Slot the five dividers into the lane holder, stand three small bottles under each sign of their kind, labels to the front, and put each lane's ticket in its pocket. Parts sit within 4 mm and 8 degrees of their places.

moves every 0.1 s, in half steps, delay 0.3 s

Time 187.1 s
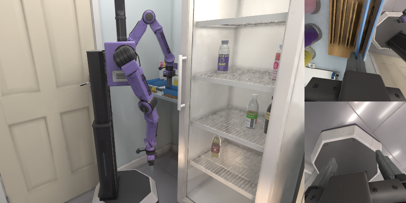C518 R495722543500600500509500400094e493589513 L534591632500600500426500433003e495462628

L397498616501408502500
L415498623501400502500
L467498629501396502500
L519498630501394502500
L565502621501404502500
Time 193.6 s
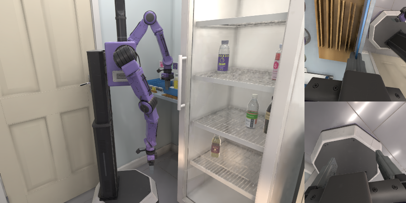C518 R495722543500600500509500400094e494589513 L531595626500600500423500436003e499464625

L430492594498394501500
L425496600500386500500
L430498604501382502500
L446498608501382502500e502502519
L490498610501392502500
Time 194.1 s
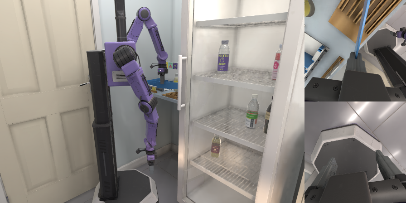C518 R495722543500600500509500400094e494589513 L520588641500600499473499404003e487457628

L537498610501408502500
L584502597501438502500
L608508574503464500500
L591520545502484499500
L557530523502492499500
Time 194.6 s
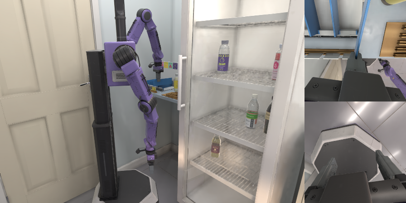C518 R495722543500600500509500400094e493588513 L516588666500600499554499416003e489459634

L524524509
hold
hold
hold
hold
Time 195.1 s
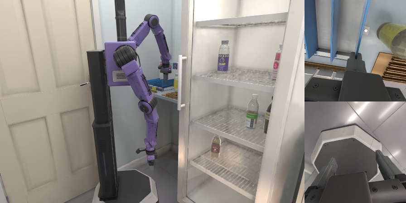C518 R495722543500600500509500400094e493588513 L531593674499600500564500423003e501468637

hold
L504504502
L506510505499502498500
L505522504
L502532503
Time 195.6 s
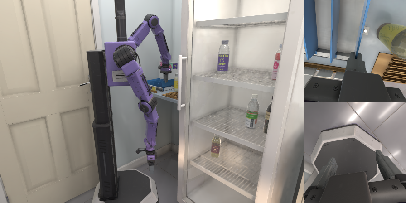C518 R495722543500600500509500400094e493588513 L531593674500600500564500423003e502468637

L500536500
L500534500502500499500
L500522500
L500510500
hold
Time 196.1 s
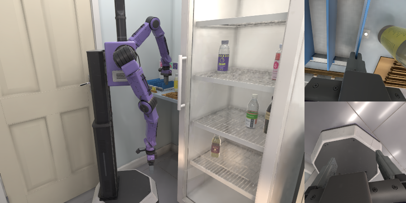C518 R495722543500600500509500400094e493588513 L532599675500600499563499423003e504471641

hold
L499502498500500500512
hold
hold
hold
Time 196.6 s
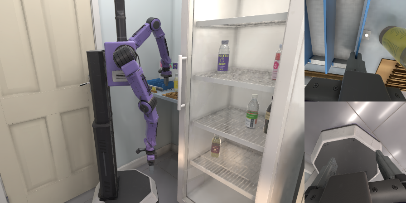C518 R495722543500600500509500400094e493588513 L532601675501600500563500423003e505473642

L500494500500500500518
L503476500500498500500
L508456504500494500517
L529438516500474500500
L556426528500448500500
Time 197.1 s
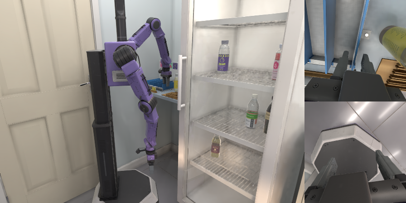C518 R495722543500600500509500400094e493588513 L532600675500600500563500423033e505473642

L583420538500420500500
L596416538500402500500
L590414513500392500500
L570414477500390500500
L542424439500398500500e499498418
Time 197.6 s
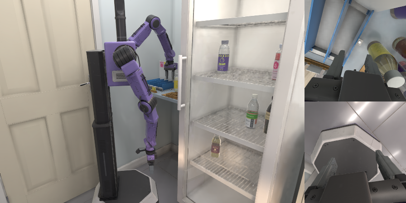C518 R495722543500600500509500400094e493588513 L543585680501600500587500451050e505470635

L520442420500414500500e484488422
L507474432500440500500e483486453
L503504460499464498500e487488490
L500516487e496494508
hold
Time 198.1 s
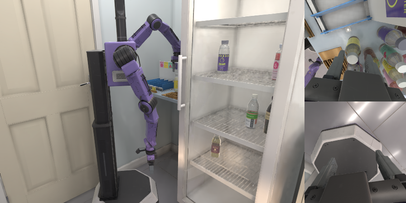C518 R494722543500600500510500400094e494589513 L555568671500600501596500527050e507471619

L500502500498500501500
hold
hold
hold
L495502504
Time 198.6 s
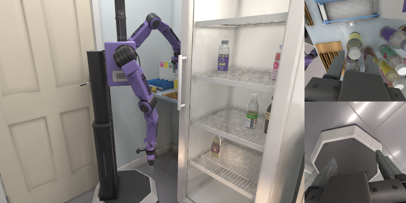C518 R495722543500600500509500400094e493588513 L556570668500600500593500537050e505470618

L489502506 B503500497
R499500498500502500500 L482500506500498500500 B506500494
R499500496 L478500504 B509500491
R500500493500502500500 L471500504500498500500 B511500489
R500500493500502500500 L462500509500498500500 B513500487
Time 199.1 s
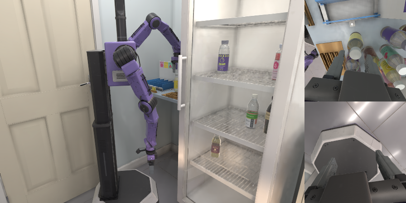C518 R495722543500600500509500400094e494588513 L555570668500600500593500536050e505470618

L455500513500496500500 B514500485
R498500497500502500500 L449500515500494500500 B515500484
R499500498500502500500 L446500518500494500500 B515500485
L447500519501494502500 B514500486
L450500523501494502500 B512500487
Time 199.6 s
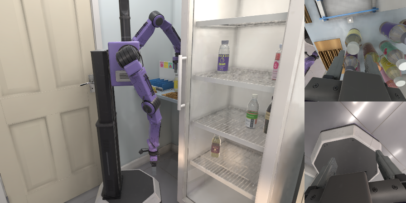C518 R500722540500600500504500400094e498588510 L558570666500600500594500534050e510467616

L453498520500494500500 B511500488
R500500503 L457498519500494500500 B509500491
R501500504500498500500 L468498517 B506500494
R502500506 L476502515500496500500
R502500503500496500500 L479500516500496500500 B501500498
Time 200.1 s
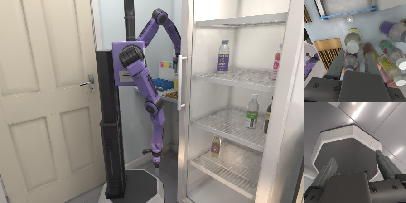C518 R506722538500600500497500400094e503588508 L559570665500600500594500534050e516463614

L479500516500496500500 B500500496
R500498500500500500500 L482498513500496500500 B500500492
R499500498 L488500511 B500500488
R498500494500504500500 L488498511500496500500 B500500485
R497500492 L484500515501496502500 B500500482
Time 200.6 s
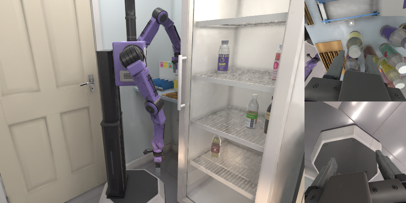C518 R507722538500600500498500400094e503589508 L556570668500600500593500536050e517462615

R498500494500504500500 L477500520501494502500 B500500480
R496500495 L475500523500492500500e501500504 B500500478
R498500497 L472500526500492500500 B500500478
L469500528500492500500 B500500478
L467500532500492500500 B500500479
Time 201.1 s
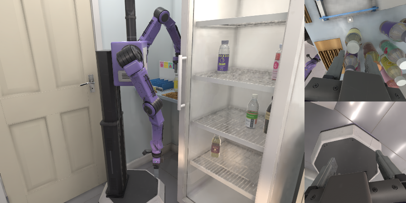C518 R505722534500600500489500401094e500588504 L559570665500600500594500533050e519461614

L467500532500490500500 B500500481
R501500502 L467500532500490500500 B500500484
R502500503 L469500528500492500500 B500500487
R504500505500498500500 L473500525500494500500 B500500490
R504500505500496500500 L478500521501494502500 B500500494
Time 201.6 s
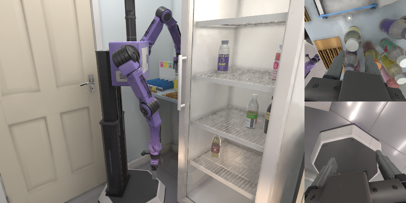C518 R502722530500600500481500402094e496588501 L560570664500600500594500533050e523461612

R502500506500496500500 L480500517501494502500
R502500506500496500500 L484500515
R504500505 L488500511500496500500
L493500508
hold
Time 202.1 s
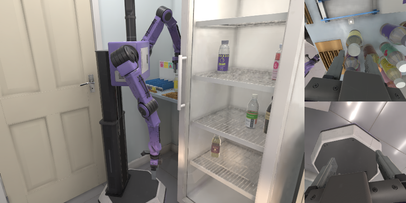C518 R502722530500600500480500402094e494588501 L557570667500600500593500536050e524460613

hold
L500498500
hold
hold
hold
L500512500
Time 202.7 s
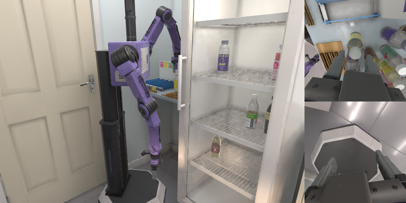C518 R503722530500600500481500402094e493589502 L555570668500600500593500537050e523460614

L502526499
L502534499
L502532499
L499520498
L499508498502500499460
L499500498502500499460
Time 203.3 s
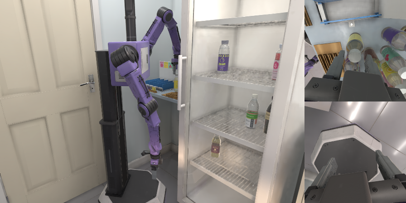C518 R503722530500600500481500402094e493589502 L555573668500600500593500537050e525461615

L500498500500500500460
L500500500500500500490
L500496500500500500490
L500478500500500500490
L500454500
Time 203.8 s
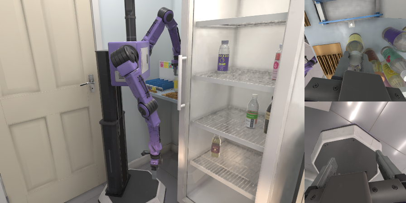C518 R503722530500600500481500402094e493589502 L555576668500600500593500537030e526461616

L500424500
L497412502500502500500
L487422520502514499500
L475448543500530500500e474486515
L460474577500552500500e499496538
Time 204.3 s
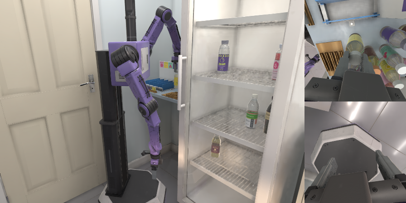C518 R503722530500600500481500402094e493589502 L556567668500600500593500537030e523459613

L448490604500570500500e515504556
L438500618500582500500e520510570
L433500622500586500500e518514581
L430500624503588500500e514518586
L432500623503586500500e511522589
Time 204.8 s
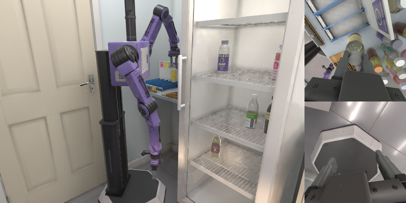C518 R503722530500600500481500402094e493589502 L548558683500600500600500502030e518457617

L436502618503582500500e506526588
L443500607501574502500e505528581
L456500582503558500500e499522563
L471498554503540500500
L485498526502520499500
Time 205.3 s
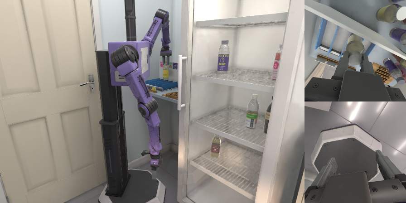C518 R503722530500600500481500402094e493589501 L533558711500600499579499439030e521461637

hold
hold
hold
hold
hold
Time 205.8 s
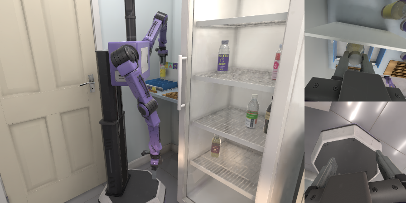C518 R503722530500600500481500402094e493589502 L527558721500600500562500422030e520464647

L500500500
L501506502
L501518502
L501532502
L500548500
L500556500
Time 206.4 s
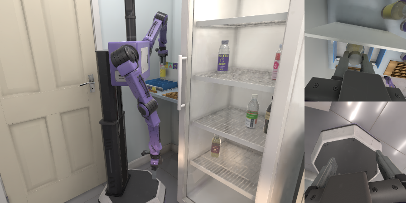C518 R503722530500600500481500402094e493589502 L528559721500600500562500422030e520464647

L500552500
L500542497
L500530497
L499520498
hold
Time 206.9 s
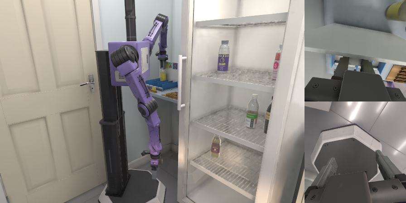C518 R503722530500600500481500402094e493589502 L528569721500600500562500422030e521467652

hold
hold
L500502497500500500514
hold
hold
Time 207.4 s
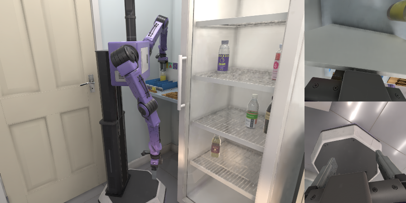C518 R503722530500600500481500402094e493588502 L528574721501600500562500422030e522469654

hold
L500490500500502500506
L502472499
L508462481500508500500
L523466450500516500500e505474449
